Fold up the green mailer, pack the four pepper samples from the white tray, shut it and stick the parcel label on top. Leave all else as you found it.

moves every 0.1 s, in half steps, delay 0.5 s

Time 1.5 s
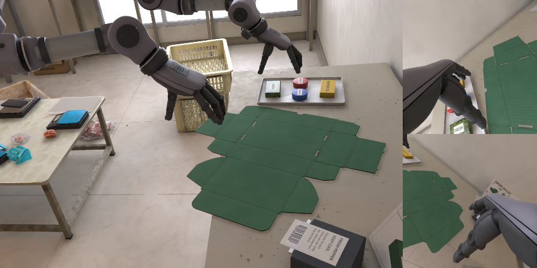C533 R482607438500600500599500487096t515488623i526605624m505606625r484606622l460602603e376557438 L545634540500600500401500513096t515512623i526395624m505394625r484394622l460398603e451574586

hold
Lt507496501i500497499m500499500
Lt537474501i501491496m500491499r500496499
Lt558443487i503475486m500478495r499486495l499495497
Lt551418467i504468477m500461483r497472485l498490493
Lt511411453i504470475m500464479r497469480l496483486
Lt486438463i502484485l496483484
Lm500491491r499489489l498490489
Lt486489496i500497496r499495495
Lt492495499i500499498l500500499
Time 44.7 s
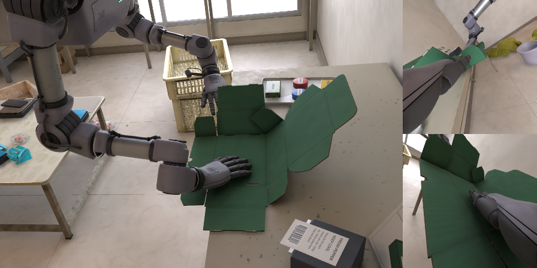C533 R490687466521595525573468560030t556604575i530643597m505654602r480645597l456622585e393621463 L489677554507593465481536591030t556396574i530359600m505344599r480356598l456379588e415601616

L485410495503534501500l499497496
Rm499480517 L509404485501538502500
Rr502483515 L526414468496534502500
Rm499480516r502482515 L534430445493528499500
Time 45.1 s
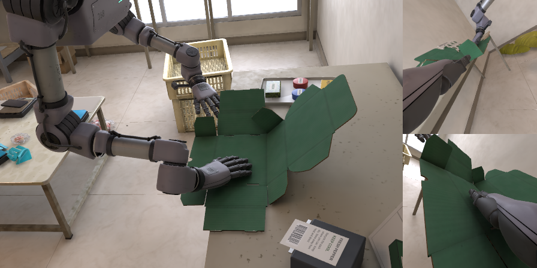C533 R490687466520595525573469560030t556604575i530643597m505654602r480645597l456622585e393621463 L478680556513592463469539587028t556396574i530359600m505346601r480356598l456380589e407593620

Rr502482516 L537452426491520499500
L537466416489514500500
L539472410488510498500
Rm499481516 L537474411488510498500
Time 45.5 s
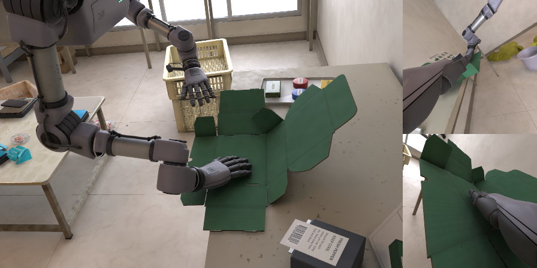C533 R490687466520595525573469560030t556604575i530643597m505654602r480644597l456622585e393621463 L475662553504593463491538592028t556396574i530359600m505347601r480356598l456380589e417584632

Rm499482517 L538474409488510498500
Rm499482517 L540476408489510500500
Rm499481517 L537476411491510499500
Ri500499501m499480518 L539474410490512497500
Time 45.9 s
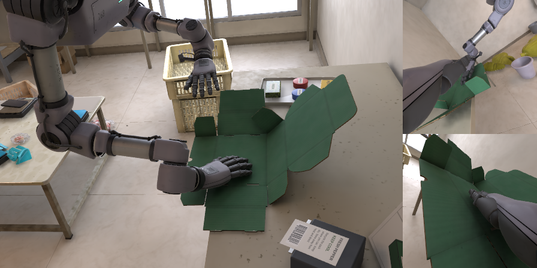C533 R490687466520595524573469560029t556604575i530643597m505653601r480644597l456622585e393621463 L484651535499589455505545589028t556396574i530359600m505347601r480356598l456380588e417604613

Ri500500501m499480518 L539474410488512498500
Rm499480518 L538474409488510498500
L528480432493508499500
Rm499479518r502482517 L513488464
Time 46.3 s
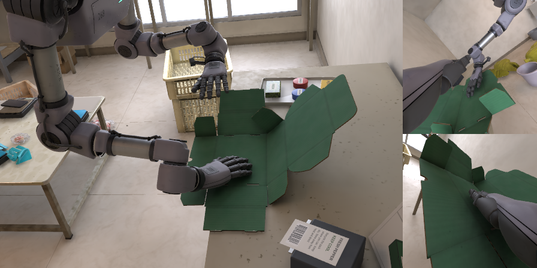C533 R490687466520595524573469560030t556604575i530643596m505654601r480645597l456622585e393621463 L491647518497586449511551586028t556396574i530359600m505347601r480356598l456380588e422620583

Ri500501499m499479518
Rm499479518 L496502506
R485532506489496522500i500499500m499479518r502483516
Ri500501499r502482516
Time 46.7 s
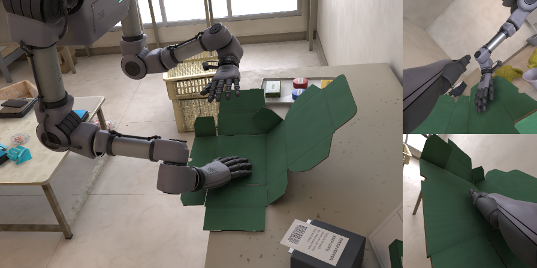C533 R490687466520595524573469560030t556604575i530643597m505654601r480645597l456622585e393621463 L500641497494582443519557580028t556396574i530359600m505347601r480356598l456380588e432624557

Ri500499500m499479518r502481516 Li500499499
Rm499479518 Lt510507504i499504504m500502503
Rm499480518r502482516 Lt522532520i498516514m500513512r501505506l500498498
Rm499480518r502483515 Lt514562538i497527520m500523517r502514512l501503504
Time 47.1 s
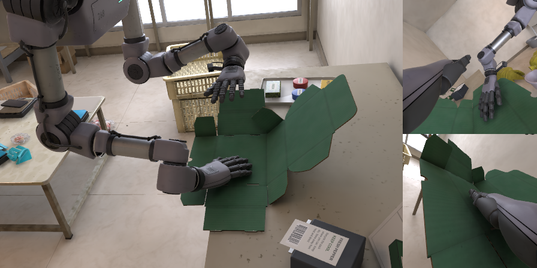C533 R490687466521595524573469560030t556604575i530644596m505653602r480645598l456622585e393621463 L500640496493582443519557580028t556396574i530359600m505347601r480356598l456380588e433624555

Rm499480518 Lt480586546i497527518m500531518r503528520l502510509
Rm499479518 Lt442587531i498517510m500529512r503526516l503513512
Rm499479518 Li499511505m500521507r502522511l503513511
Rm499479518 Lt469528500m500514502r501513505l502509507
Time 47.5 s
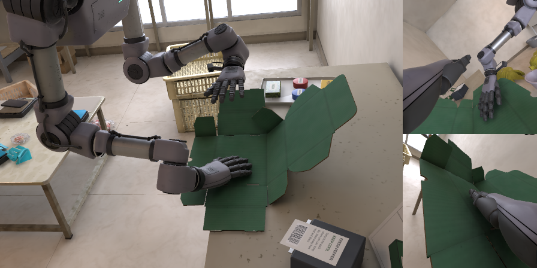C533 R490687466521595524573469561030t556604575i530643597m505653602r480644598l456622585e393621463 L500640496493582443519557580030t561400576i530361603m505348603r480356598l456380588e432624555

Rm499479518 Lt487511497l501505503
Rm499479518 L500506500m500504500
Rm499480517 L513536479
Rm499480517 L529570460l500498499
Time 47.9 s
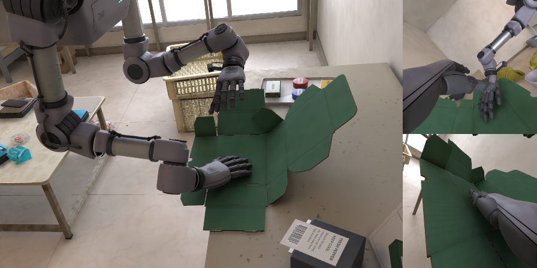C533 R490687466521595524573469560030t556604575i530643597m505654602r480645598l456622585e393621463 L500640496493582443519557580092t538494626i526390622m505383624r483384618l459390598e432624555

Rm499480517 L528596463t499500500
Rm499480517r502483515 L517600482500500500500
Rm499480517 L504580498
R486528502491496521500m499480517r502483514 L499550503
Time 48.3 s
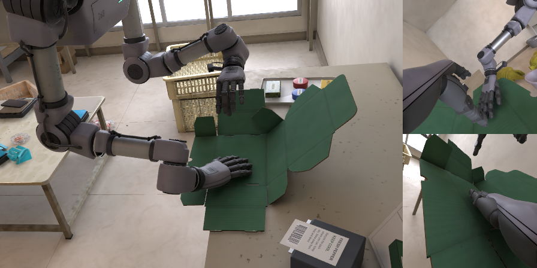C533 R490687466521595524573468560030t556604575i530643597m505653602r480644598l456622585e393621463 L501641495493582443519557580096t516512623i526396625m505393625r484393622l461400604e433623554

R485506478495492515500m499480517 L497532503
R483484449498488512500m499480517 L497526503
R477474412492482512500m499482515 L493526499t499503499
R477472391486478512500m499486511r501491507 Lt498508497
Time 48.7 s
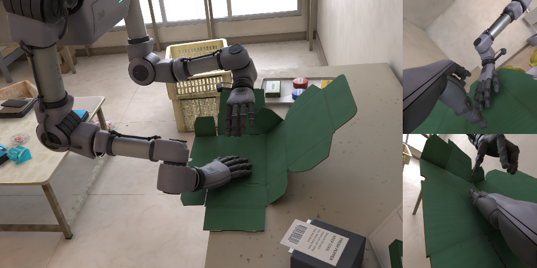C533 R490687466521595524573469561030t556604575i530643597m505653602r480645598l456622585e393621463 L506662488493581443519558579096t515512623i526396625m505394625r484393622l460398603e439623550

R481472387483476511500m499489508r501494505 Lt498509497
R484470388484476509500m499493504r500504498 Lt498510496
R483468390483476507500m499499500r499511492 Lt497511496
R485466389483476507500m499507495r499511491 Lt497512496
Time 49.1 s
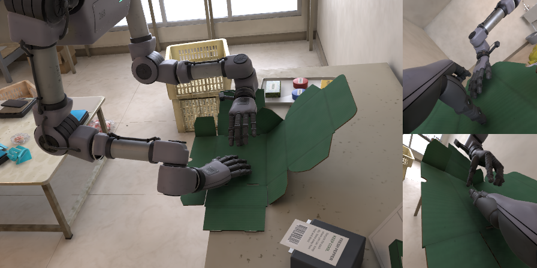C533 R489683461519594527570468564025t556604575i530643597m505644612r481634607l456622585e392622451 L507664490494583444519556581095t517505625i526396625m505394625r484393622l460398603e440623550

R488468392483476507500m500513490r499509492 Lt497512496
R495468398483476505500m500512490r499507493 Lt497512495
R515468411479474507500m500510491 Lt497513495
R541468427476472510500m500508492r500502497 Lt497514495
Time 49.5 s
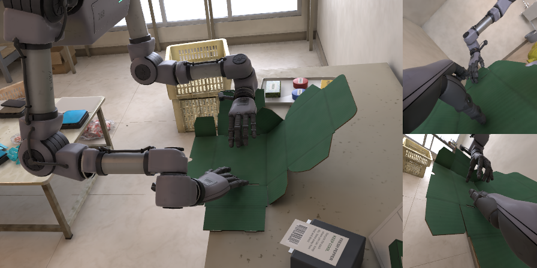C533 R485677435510598518558480579019t556604575i530643597m505633619r481634608l456622585e393618427 L506665489494583445519555581096t516508624i526396625m505394625r484393622l460398603e440623549

R562470446472474511500m500506494
R572474455472476511500 Lt498514495
R587490471476486510500
R603506483482494508500 Lt497515494
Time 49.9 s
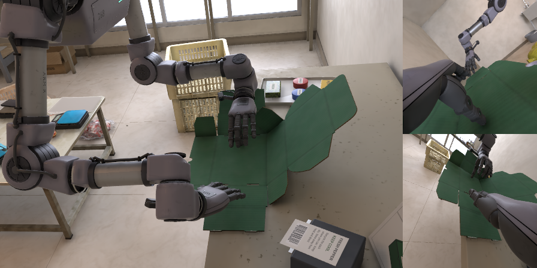C533 R484670413504600506543493590027t556604575i530643597m505647608r480644599l456622585e399612411 L506664489494584446519554582096t515509624i526396625m505394625r484393622l460398603e439623549

R610518500487502505500
R610526509492506501500 Lt497516493
R604534522499506498500
R594540535507502497500 Lt496517493
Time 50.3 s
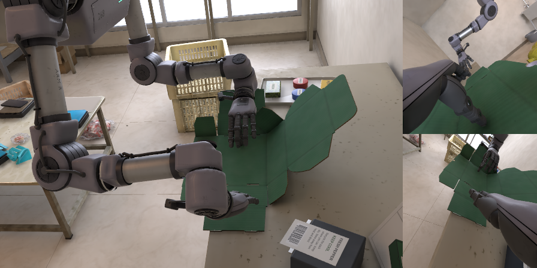C533 R498665402497599489528512595029t556604575i530643597m505653602r480644598l456622585e423614415 L506664489494584446519554582096t516509624i526396625m505394625r484393622l460398603e439623549

R563538552519496494500
R530534563529488490500 Lt496517492
R504524546532486489500 Lt496518492
R494512522531486492500 Lt496518492
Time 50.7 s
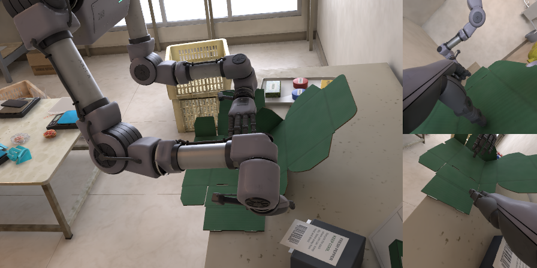C533 R518669402494598483530518594029t556604575i530643597m505653602r480644598l456622585e449609424 L506664489494584445519555582096t516510624i526396625m505394625r484393622l460398603e439623549

R493504505521492493500
R496500502509496496500 Lt496519491
hold
Ri500500501
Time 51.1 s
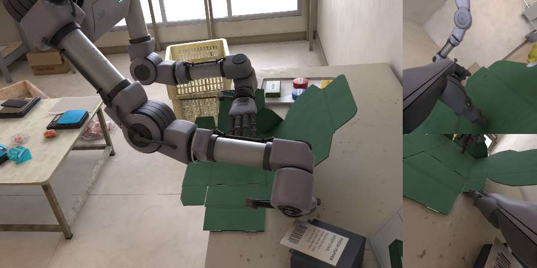C533 R529676412499600498526502597029t556604575i530643597m505653602r480644598l456622585e461603425 L506664489494584445518555582096t515510624i526396625m505394625r484393622l460398603e439623549

hold
Ri500499502 Lt496519491
R497502503i500500501
R496502506
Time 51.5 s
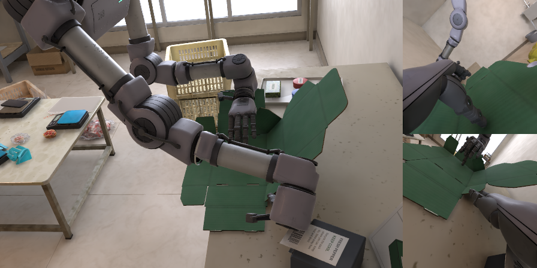C533 R528677414502599510521489597029t556604575i530643597m505653602r480644598l456622585e463599423 L506664489494583445518555582096t515511623i526396625m505394625r484393622l460398603e439623549

Ri500501499
Ri500502497
Ri500501498 Lt496520490
Ri500503496
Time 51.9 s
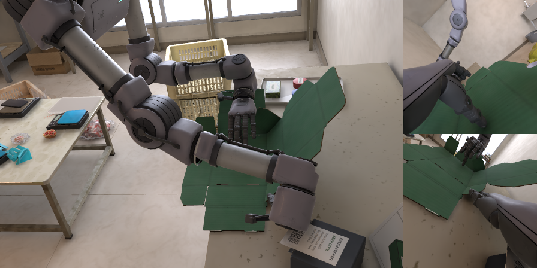C533 R528677414502599510521490597029t556604575i530643598m505653602r480644598l456622585e463600423 L506664489494583445518555582096t515511623i526396625m505394625r484393622l460398603e439623549

Ri500502497
R494498502i500501498
R480486504504498500500i500501499 Lt496519491
R462476507 Lt496518491
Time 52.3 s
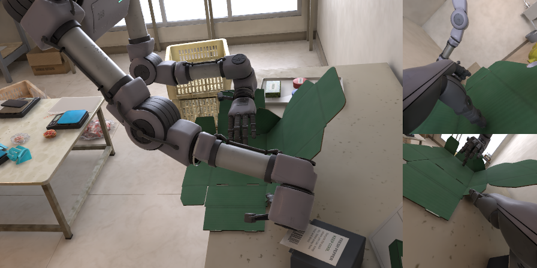C533 R528677414502599510521490597029t556604575i530643598m505653602r480644598l456622585e462600423 L506664489494583445518555582096t515511623i526396625m505394625r484393622l460398603e439623549

R449470512502502499500i500502496 Lt496518491
R445472523498506501500i500502497 Lt496517492
R440476529498508501500
R443482534498510501500i500503495 Lt496516493
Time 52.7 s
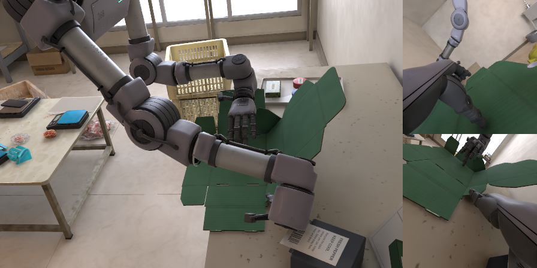C533 R527676414502599510521489597029t556604575i530641600m505653602r480644598l456622585e460602423 L506664488494583445518555581096t515512623i526396625m505394625r484393622l460398603e439623549

R444488538498510501500i500504494 Lt496516493
R449494545500514500500i501504493 Lt496515493
R457502552503522501500i501504493
R462508555505528502500i500501497
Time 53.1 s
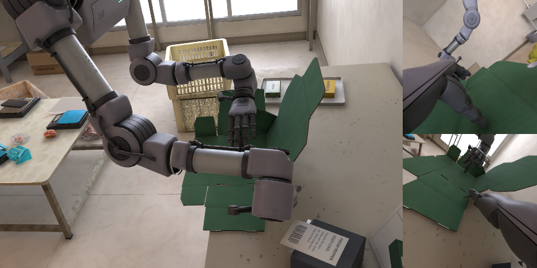C533 R516670418503599510524490597028t556604575i530640601m505653602r480644598l456622585e441613423 L506664488494583445518555582096t515511623i526396625m505394625r484393622l460398603e439623549

R469510556506532504500i500500499 Lt496516493
R475512554508534503500m500501499
R479516554508534503500i500500499 Lt497515493
R481520558509532505500i500500499m500501499
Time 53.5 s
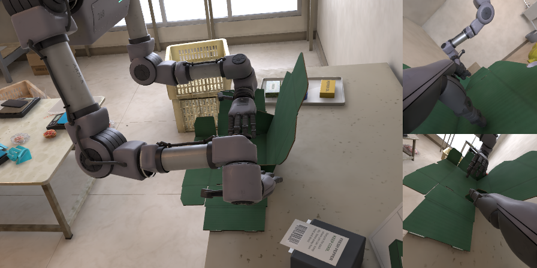C533 R507668425503600509533491594029t556604575i530642599m505653603r480644598l456622585e424619427 L506664489494584445518555582096t515510624i526396625m505394625r484393622l460398603e439623549

R486524560510530504500i500504495m500501499
R491528562510526504500
R495530562510522503500i501505494 Lt497514493
R500524552507516501500 Lt497513494
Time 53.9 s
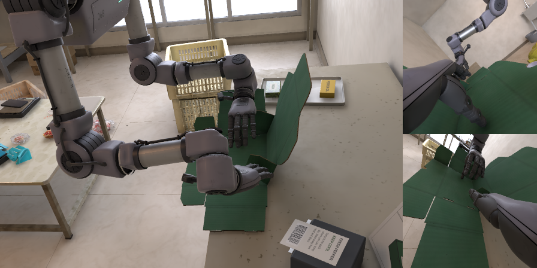C533 R500670438503599513557487581028t556604575i530640602m505653602r480644598l456622585e412622436 L506664489494584445518555582096t515510624i526396625m505394625r484393622l460398603e439623549

R499514529m500499501
R498500501498500501500i500500499 Lt497513495
R496484465494490500500 Lt498513495
R498474442492480497500 Lt498512495
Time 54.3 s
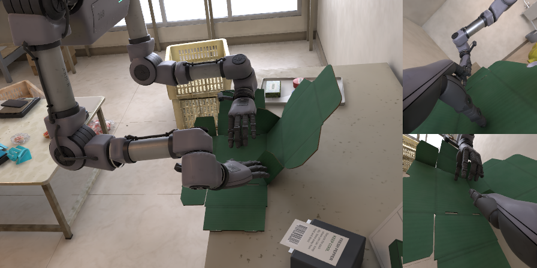C533 R498675448503598519571484569029t556604575i530640601m505654601r480644598l456622585e406624449 L506664489494583445518555582096t515510623i526396625m505394625r484393622l460398603e439623549

R505472433490474497500i501504495
R509476438490472497500
R515480446492470497500
R517482446492468497500
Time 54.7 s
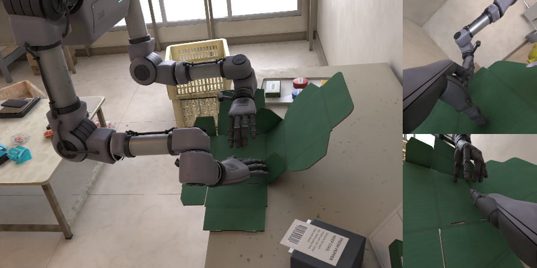C533 R498676451504598520573484567028t556604575i530639602m505653602r480645597l456622585e406624450 L506664489494583445519555582096t515509624i526396625m505394625r484393622l460398603e439623549

R521486440492468497500 Lt498512495
R521490435492468497500 Lt498511495
R523494430495468498500
R503500434498474496500 Lt498511496
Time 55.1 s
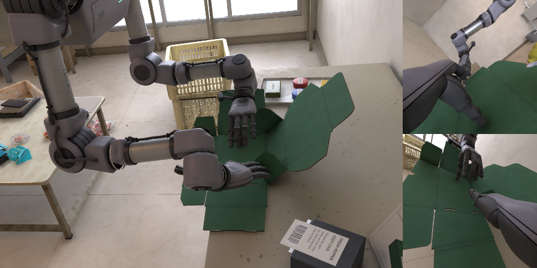C533 R500671438503599514558487581028t556604575i530640601m505653602r480645597l456622585e411622436 L506664489494583445519555582096t515509624i526396625m505394625r484393622l460398603e439623549

R458516450507490495500 Lt498511496
R409532468513502495500 Lt497510496
R386540476517508495500
R390536474519508494500 Lt497510496
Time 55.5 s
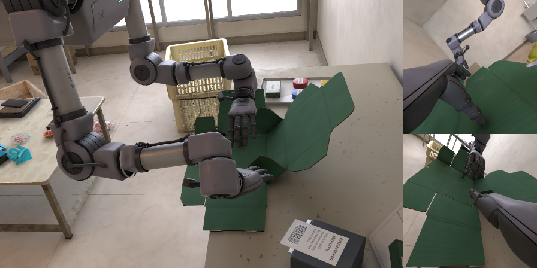C533 R504668427503599510540490591028t556604575i530640601m505653602r480645597l456622585e422618425 L506665489494583445519555581096t515509624i526396625m505394625r484393622l460398603e439623549

R392536475520510492500 Lt498509496
R392536480520510492500 Lt498509496
R388536490518512492500
R394540500518514492500 Lt498508496
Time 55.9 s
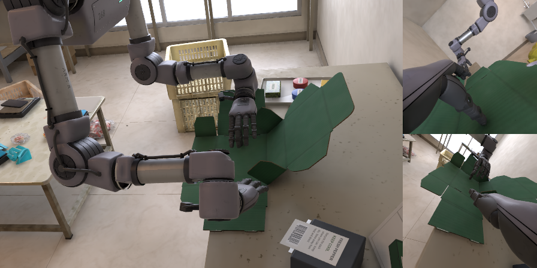C533 R490673417507598517534482592028t556604575i530640601m505653602r480644597l456622585e409614413 L506665489494583445519555581096t515508624i526396625m505394625r484393622l460398603e440623549

R408556508517514493500 Lt499508497
R428570519515514494500
R463570546511514495500 Lt499509497
R484562571506516498500
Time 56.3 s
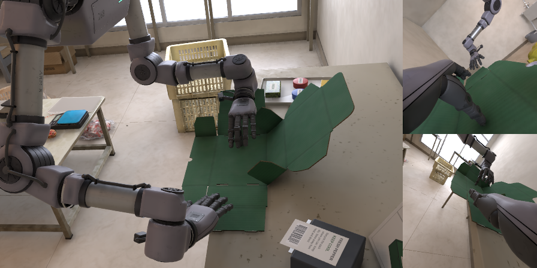C533 R468680413514595529539468586028t556604575i530640601m505653602r480644597l456622585e390605404 L506665489494583445519555581096t515508624i526396625m505394625r484393622l460398603e440623549

R491538594502518499500 Lt499509497
R495508587500514500500
R504472537498506501500
R516446487494498502500
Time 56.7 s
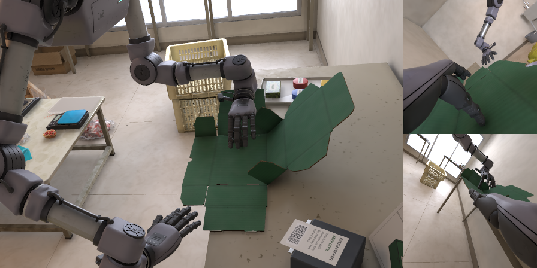C533 R454691416521591536545458579028t556604575i530640601m505653602r480644597l456622585e383605408 L506665489494583445519555581096t515507623i526396625m505394625r484393622l460398603e440623549

R520432470492494506500
R519430488490490508500
R518432512489488509500
R518436529488488507500
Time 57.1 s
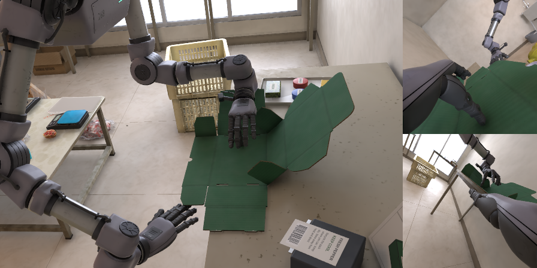C533 R454695433526590535553456573028t556604575i530640601m505653602r480644597l456622585e376608417 L506665489494583445519555581096t515506624i526396625m505394625r484393622l460398603e440623549

R517446547486488508500m500502497
R515462563482488509500m500503496
R509482574477488512500
R503504575473492513500m500502498
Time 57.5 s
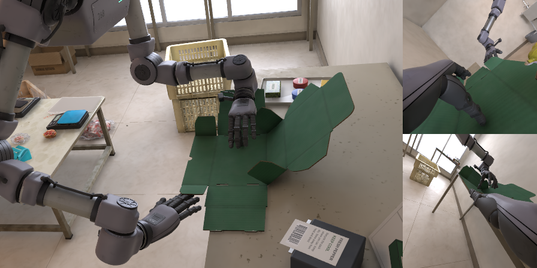C533 R458681430518594530550465579027t556604575i530640601m505652604r480644597l456622585e373602410 L506665489494583445519555581096t515508624i526396625m505394625r484393622l460398603e440623549

R498526568471496514500m500501500
R494534554477498512500m500501500
R494524533488498507500
Rm500502498 Lt499509496
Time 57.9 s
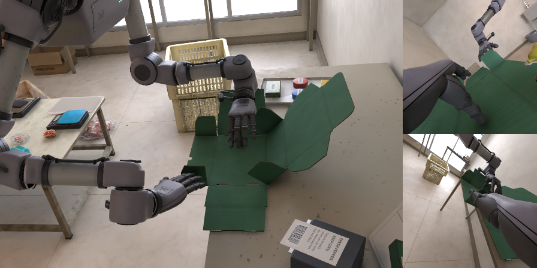C533 R461673440510598518545479587028t556604575i530640601m505653602r480644597l456622585e372608422 L506665489494583445519555581096t516508623i526396625m505394625r484393622l460398603e440623549

Rm500500499
hold
Rm500499501 Lt499509497
hold
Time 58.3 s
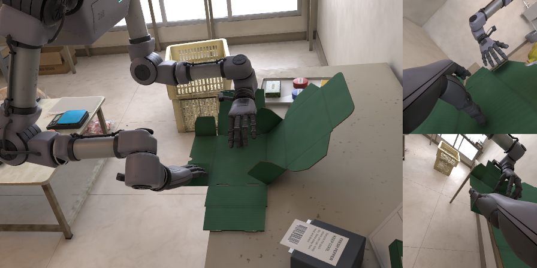C533 R460678451502600504544495589029t556604575i530640601m505655601r480644597l456622585e376616450 L506665489494583445519555581096t516507624i526396625m505394625r484393622l460398603e440623549

R498496490502500499500m500499501
R500476470509500496500m500500499
R501464445518502491500m500500499
R498472432523502488500m500502497
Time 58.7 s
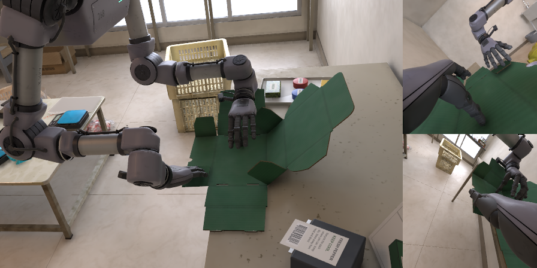C533 R460678451502600504544496590029t556604575i530640601m505655601r480644597l456622585e376616450 L506665489494583445519555581096t516507623i526396625m505394625r484393622l460398603e440623549

R493492425524504490500m500503496
R492506423520506492500 Lt499509497
R489514431516512491500m500503496
R480522456513524490500
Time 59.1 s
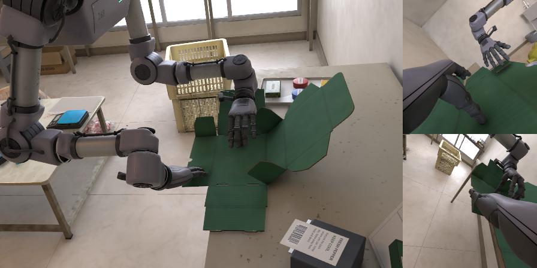C533 R461675447504600508544491589028t556604575i530640601m505652604r480644597l456622585e373613435 L506665489494583445519555581096t516507624i526396625m505394625r484393622l460398603e440623549

R473528481511532491500 Lt499508497
R470530491510536492500m500503496
R472532490510536492500
R473534492508536492500
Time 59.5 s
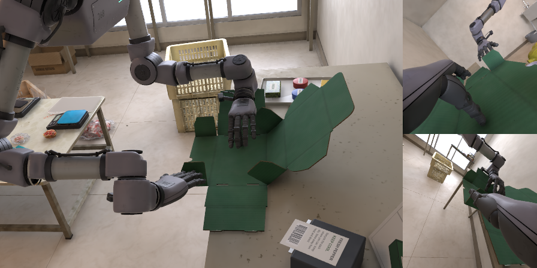C533 R460674431513596523547473584028t556604575i530640601m505652604r480644597l456622585e372600408 L506665489494583445519555581096t516508624i526396625m505394625r484393622l460398603e440623549

R477538501508536492500
R483548518508536492500 Lt499508497
R492560534507536491500
R497568546505536491500
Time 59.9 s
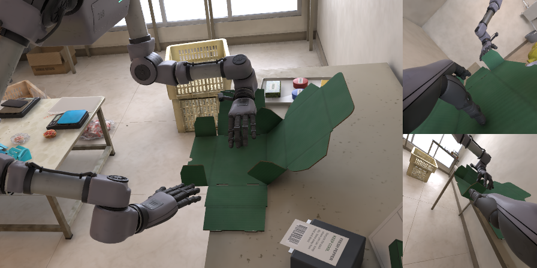C533 R455679428524594526562465570027t556604575i530640601m505652605r480644597l456622585e366594406 L506665489494583445519555581096t516507624i526396625m505394625r484393622l460398603e440623549

R511560543503532492500 Lt499509497
R539532521502518495500
R555498497502502499500
R539470484501492502500 Lt500509496
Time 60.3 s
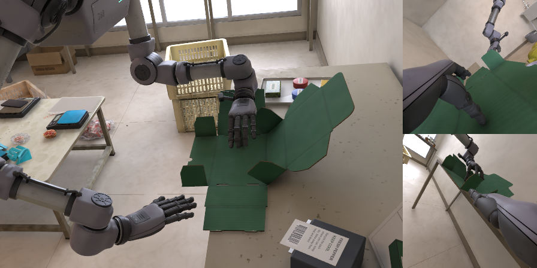C533 R452687429535591523575458550028t556604575i530640601m505652604r480644597l456622585e362598415 L506665489494583445519555581096t516508623i526396625m505394625r484393622l460398603e440623549

R516460481499484503500
R503466477497474503500
R511474474497468503500 Lt499510497
R516476472497464503500m500501498
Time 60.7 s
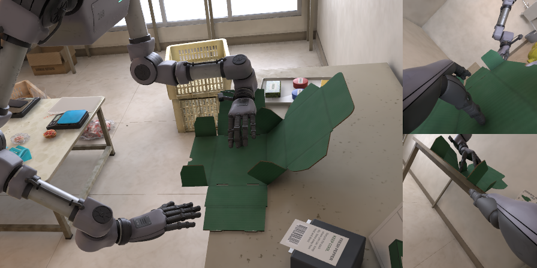C533 R457697435543588519581453535028t556604575i530640601m505652604r480644597l456622585e366606426 L506665489494583445519555581096t515507624i526396625m505394625r484393622l460398603e440623549

R517474473497464503500m500502497
R520472475497464503500m500503496
R521470478497466503500m500504494
R524468479495466504500m500505492r500501499
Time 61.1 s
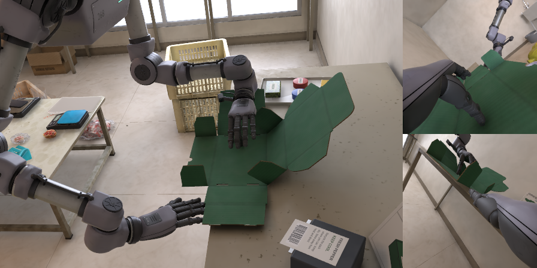C533 R461690430538589524575455549027t556604575i530640601m505651605r480644598l456622585e368604418 L506665489494583445519555581096t515507623i526396625m505394625r484393622l460398603e440623549

R525466483495464504500m500506491
R528464489493464505500m500506490
R528460499492466506500m500506490
R525456518486470508500m500506490 Lt500508496
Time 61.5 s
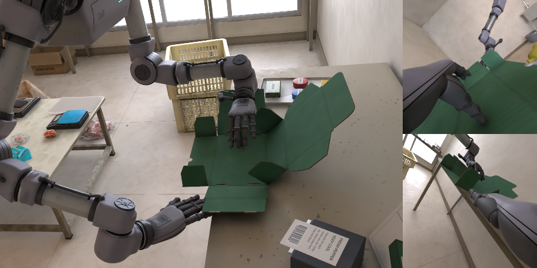C533 R465685425529591530563458566026t556604575i530640601m505649608r480644598l456622585e376604410 L506665489494583445519555581096t515508624i526396625m505394625r484393622l460398603e440623549

R521454535482476509500m500506492 Lt500508497
R514460550482484509500m500507490
R505478539489494505500m500504496
R492512492506504498500 Lt499508497
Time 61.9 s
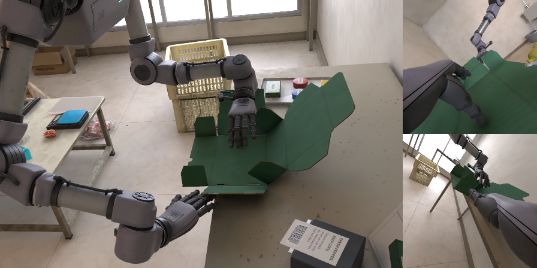C533 R470677422517594531543465583027t556604575i530641601m505650604r480645597l456622585e385605407 L506665489494583445519555581096t516508624i526396625m505394625r484393622l460398603e440623549

R481540454518514492500m500501500
R475550450522524491500m500499501
R472552475518532491500m500499502
R468554496512538493500m500500501
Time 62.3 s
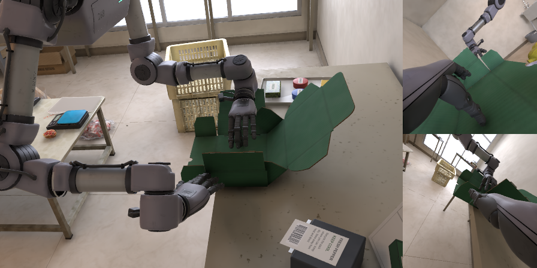C533 R474669429508597522534477591029t556604575i530641600m505655597r480645597l456622585e388610412 L506665489494583445519555581096t516507624i526396625m505394625r484393622l460398603e440623549

R456544507508534494500m500499503
R436522518507520495500m500498504
R417508525505506496500
R412506532505500496500 Lt500509497
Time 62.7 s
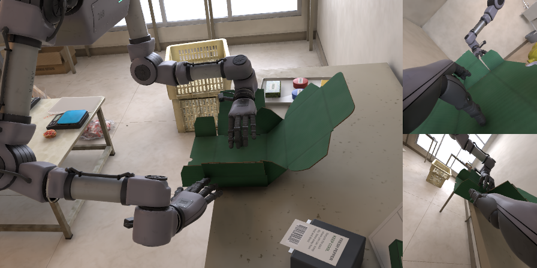C533 R471677422516594531543465583029t556604575i530641600m505655598r480645597l456622585e385605407 L506665489494583445519555581096t516508623i526396625m505394625r484393622l460398603e440623549

R424520540507500495500
R441540552508502494500m500500499
R462556559510504492500
R470562564511504491500m500500499
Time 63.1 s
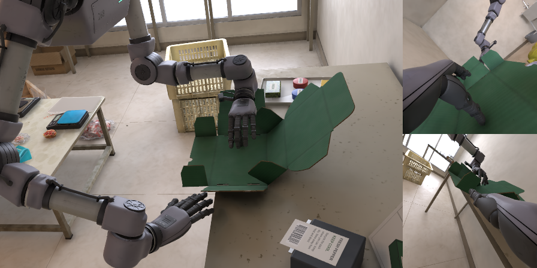C533 R461684424526591533557458571029t556604575i530641600m505655601r480645597l456622585e374600407 L506665489494583445519555581096t515507623i526396625m505394625r484393622l460398603e440623549

R476554553508504494500
R487532531506502498500m500500501
R495510509
hold
